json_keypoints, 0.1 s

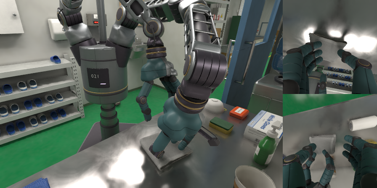R 569 422 124, 20 14 -97, -56 83 0, 113, tips 0 -72 232, 37 69 235, 0 70 235, -37 69 235. L 720 443 66, -31 -15 -94, 73 -67 -14, 62, tips 0 46 232, 37 -44 235, 0 -44 235, -37 -44 235. Camera 1198 377 493, -91 -7 -42, -8 100 1
{"right": {"points": [544.6, 405.3, 240.9, 606.1, 366.6, 124.4, 531.2, 476.9, 124.5], "thumb": [0.0, -72.0, 232.1], "index": [36.8, 69.3, 234.9], "middle": [0.0, 69.7, 234.5], "ring": [-36.8, 69.3, 234.7]}, "left": {"points": [757.1, 460.9, 178.2, 749.9, 415.8, 60.0, 690.0, 470.4, 71.1], "thumb": [0.0, 46.2, 231.7], "index": [36.8, -43.7, 234.6], "middle": [0.0, -43.9, 234.6], "ring": [-36.8, -44.0, 234.6]}}

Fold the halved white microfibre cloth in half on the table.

{"right": {"points": [544.5, 405.4, 240.8, 606.4, 366.2, 124.4, 531.0, 477.4, 124.4], "thumb": [0.0, -72.8, 232.1], "index": [36.9, 69.8, 234.9], "middle": [0.0, 69.9, 234.5], "ring": [-36.9, 69.8, 234.7]}, "left": {"points": [758.4, 456.5, 174.9, 752.1, 413.3, 55.9, 691.8, 467.1, 67.6], "thumb": [0.0, 46.1, 231.7], "index": [36.9, -43.6, 234.7], "ring": [-36.9, -44.2, 234.7]}}
